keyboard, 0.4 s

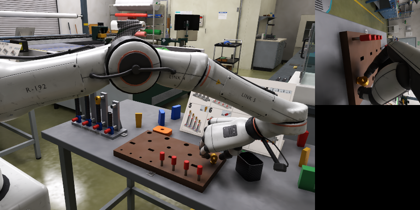R 205 431 718, 4 76 65, -100 0 6, 14, tips 21 41 176, 22 90 178, 9 61 105, -14 57 93, -30 56 85. Base. Camera 462, 1 33 94, 100 -2 0

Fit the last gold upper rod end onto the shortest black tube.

> d1 f1 x8 thumb 0 5 0 index 0 -2 0
